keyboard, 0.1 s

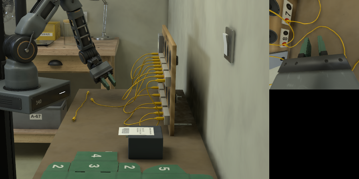R -106 480 1981, 58 63 -52, -82 41 -40, 23. Base. Camera 568, 0 25 97, 100 -1 0

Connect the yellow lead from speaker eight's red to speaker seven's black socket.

> a6 s7 i3 e9
